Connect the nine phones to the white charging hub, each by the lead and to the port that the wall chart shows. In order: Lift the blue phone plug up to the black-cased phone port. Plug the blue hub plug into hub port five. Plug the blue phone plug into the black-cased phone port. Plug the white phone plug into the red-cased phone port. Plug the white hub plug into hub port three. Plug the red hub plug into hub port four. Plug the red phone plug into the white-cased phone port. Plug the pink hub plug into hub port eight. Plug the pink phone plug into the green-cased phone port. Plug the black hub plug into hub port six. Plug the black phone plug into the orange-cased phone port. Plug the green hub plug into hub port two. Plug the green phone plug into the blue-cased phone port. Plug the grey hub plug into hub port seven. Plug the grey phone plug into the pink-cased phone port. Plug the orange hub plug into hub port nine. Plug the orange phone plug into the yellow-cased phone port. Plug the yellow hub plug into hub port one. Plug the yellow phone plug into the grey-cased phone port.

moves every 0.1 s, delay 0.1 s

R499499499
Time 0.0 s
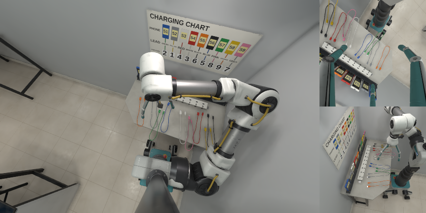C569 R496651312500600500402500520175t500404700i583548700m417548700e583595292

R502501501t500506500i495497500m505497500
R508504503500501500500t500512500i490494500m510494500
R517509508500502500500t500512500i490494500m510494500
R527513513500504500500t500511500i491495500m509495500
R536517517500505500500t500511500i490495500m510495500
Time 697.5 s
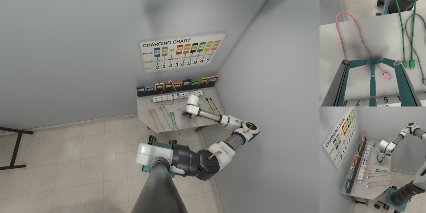C569 R560769335500600500413500549000t500494698i505503697m496503698e632684281

hold
Rt500497500i503502500m497502500
Rt500492500i506503500m493504500
Rt500494500i505503500
Rm497502500
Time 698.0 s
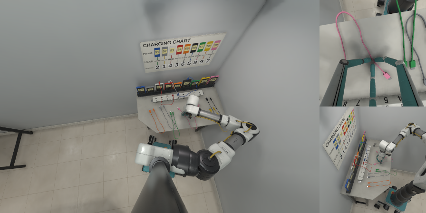C569 R560769335500600499413500549020t500483699i514508699m486508699e632684281

R499498499
R499494499
R499488499
R499481500
R499476500
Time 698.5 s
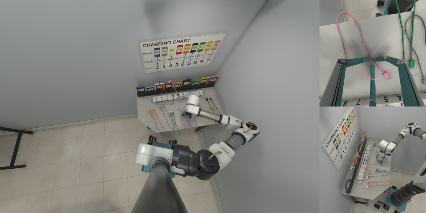C569 R560768335500600499413500549024t500482699i516509699m484509699e632684281

R498476500
R498480499
R499488499
hold
hold
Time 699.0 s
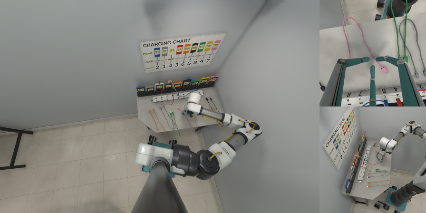C569 R560759335500600500413500549024t500482699i516509699m484509699e633680281

hold
R495498503502494500500
R491498507503486501500
R484497513506476503500
R480496518507467504500
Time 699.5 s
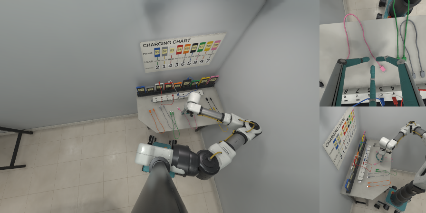C569 R558759337499600502409499541024t500482699i516509699m484509699e633680282

R477495522509462504500
R477495522510461503500e497496508
R480496519509468502500
R484497514507476502500
R490498507504486501500
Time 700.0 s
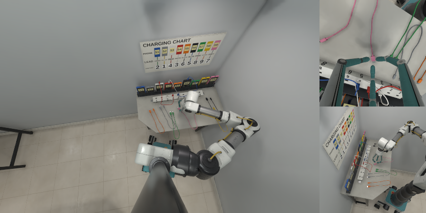C569 R549757346491599511401492489024t500482699i516509699m484509699e631679286

hold
R498499500
hold
hold
R499507499
R499516500
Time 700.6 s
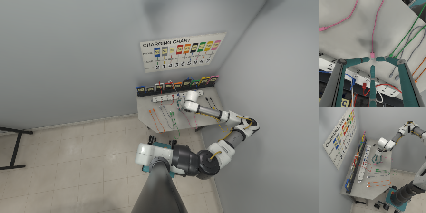C569 R547757348489599513402492481024t500482699i516509699m484509699e630679287

R499524500
R500526500
R499521500
R499516499501500500500
R499509499
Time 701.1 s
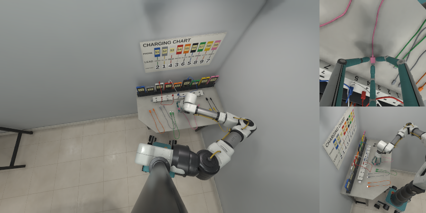C569 R548767348489599513402492481024t500482699i516509699m484509699e629684286

R499506499
hold
hold
Rt500502500i499499500m502499500
Rt500504500i497498500m504498500
